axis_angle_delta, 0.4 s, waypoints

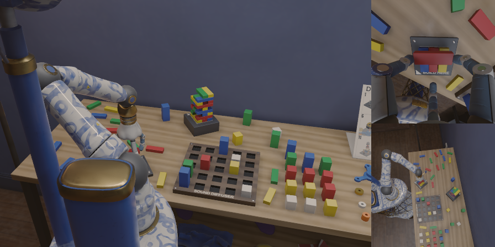R 404 70 70, 0 1 -100, -6 -100 -1, 82, tips 0 -51 147, 44 26 147, -40 23 146. Base. Camera -674 -199 915, 84 5 -54, 6 -100 0

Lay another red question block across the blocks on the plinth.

position: -0.2 -0.3 -0.2; rotation: -0.66 0.11 -0.74 0.6; gripper: 8.0; thumb: 0.0 0.2 0.0; index: -0.2 -0.3 0.0; middle: 0.0 0.0 0.0
